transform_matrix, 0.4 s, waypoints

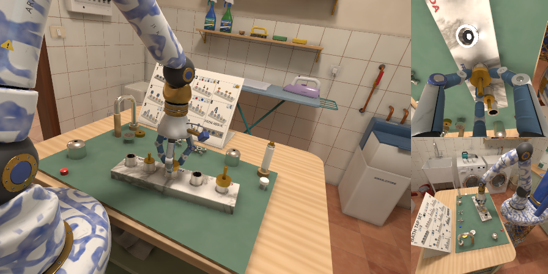R 421 -60 84, 0 0 -100, -79 61 0, 34, tips 0 -24 146, 23 14 146, -20 12 146. Base. Camera -48 -334 440, 84 33 -44, 42 -90 13
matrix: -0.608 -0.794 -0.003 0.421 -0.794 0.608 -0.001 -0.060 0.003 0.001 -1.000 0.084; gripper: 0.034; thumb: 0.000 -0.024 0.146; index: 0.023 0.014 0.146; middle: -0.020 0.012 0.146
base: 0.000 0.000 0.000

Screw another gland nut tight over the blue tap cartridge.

matrix: -0.811 -0.585 0.000 0.421 -0.585 0.811 -0.002 -0.061 0.002 -0.001 -1.000 0.083; gripper: 0.020; thumb: 0.000 -0.012 0.141; index: 0.007 0.003 0.138; middle: -0.004 0.002 0.138
